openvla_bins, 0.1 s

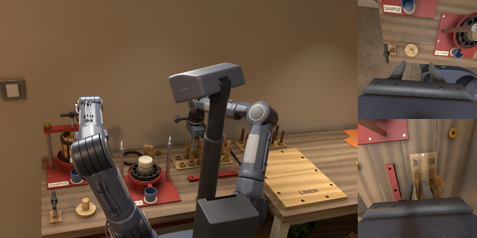R 64 124 1687, -7 88 46, -30 -46 83, 24. L -307 155 1340, -7 89 46, 95 -8 29, 62. Base. Camera 988, 7 -88 -46

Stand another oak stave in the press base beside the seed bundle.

128 128 128 128 128 128 0 128 128 128 128 128 128 143 128 128 128
